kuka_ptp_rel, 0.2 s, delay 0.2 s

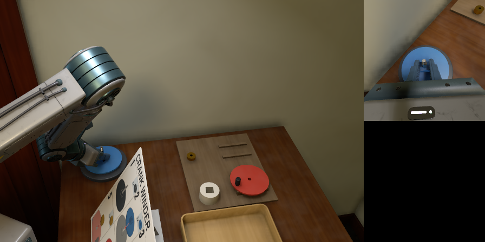R joints 37 67 36 130 -157 63 -39, 545 -56 48, 68 -21 -71, -28 -96 2, 21. Torso joints 608. Base. Camera -152 -577 924, 71 26 -65, 37 -93 3

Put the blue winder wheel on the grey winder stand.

PTP_REL {A1 0.24, A2 0.01, A3 -0.21, A4 0.01, A5 -0.07, A6 0.04, A7 0.16}
GRIP(0.4)
SET_base({forward 0.1, left 0.0, turn_left 0.05})
